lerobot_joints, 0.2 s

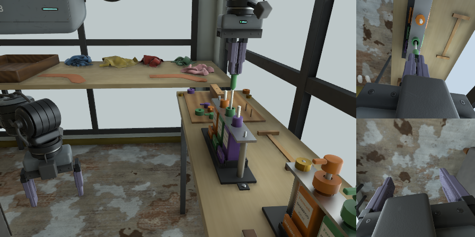R joints 7 -5 -37 90 0 -99 38, 391 24 750, 0 0 -100, 0 -100 0, 94. L joints 120 -9 115 104 64 24 -21, 435 479 1041, 0 0 -100, 29 96 0, 7. Torso joints 421. Base. Camera 938 128 1163, -85 34 -40, 37 93 1
{"right_j1.pos": 6.8, "right_j2.pos": -5.2, "right_j3.pos": -37.2, "right_j4.pos": 90.5, "right_j5.pos": -0.2, "right_j6.pos": -99.0, "right_j7.pos": 37.7, "right_grip.pos": 100, "left_j1.pos": 120.0, "left_j2.pos": -9.4, "left_j3.pos": 114.8, "left_j4.pos": 104.0, "left_j5.pos": 64.1, "left_j6.pos": 24.1, "left_j7.pos": -20.6, "left_grip.pos": 7, "t1.pos": 421.0, "forward.pos": 0.0, "left.pos": 0.0, "turn_left.pos": 0.0}

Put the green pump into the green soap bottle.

{"right_j1.pos": 6.8, "right_j2.pos": -5.2, "right_j3.pos": -37.2, "right_j4.pos": 90.5, "right_j5.pos": -0.2, "right_j6.pos": -99.0, "right_j7.pos": 37.7, "right_grip.pos": 100, "left_j1.pos": 116.7, "left_j2.pos": -9.1, "left_j3.pos": 116.3, "left_j4.pos": 103.7, "left_j5.pos": 62.5, "left_j6.pos": 20.8, "left_j7.pos": -20.5, "left_grip.pos": 0, "t1.pos": 421.0, "forward.pos": 0.0, "left.pos": 0.0, "turn_left.pos": 0.0}
